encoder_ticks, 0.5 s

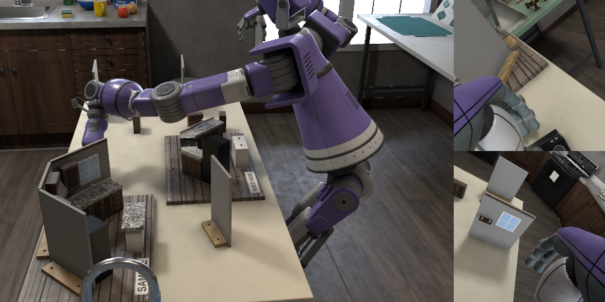R joints 147 108 -89 121 96 -85 4, 346 -429 288, 0 0 -100, 98 18 0, 73, tips 15 3 124, 24 91 126, 7 91 125, -10 40 66. L joints 96 26 -70 46 40 -108 124, 600 349 49, 0 -1 -100, 36 -93 1, 21, tips 15 -29 124, 24 -64 126, 7 -65 125, -10 -40 66. Torso joints 438. Base. Camera -326 1585 831, 32 -84 -44, -93 -36 1
3724,3275,1034,3422,3136,1080,2095,73,15,3,124,24,91,126,7,91,125,-10,40,66,3139,2348,1254,2570,2508,817,3461,21,15,-29,124,24,-64,126,7,-65,125,-10,-40,66,438,0,0,2048

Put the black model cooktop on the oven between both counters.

3723,3275,1034,3425,3132,1080,2102,73,15,3,124,24,90,126,7,91,125,-10,40,66,3120,2326,1253,2525,2497,855,3459,5,15,-36,124,23,-52,125,7,-56,125,-10,-40,66,438,0,0,2048
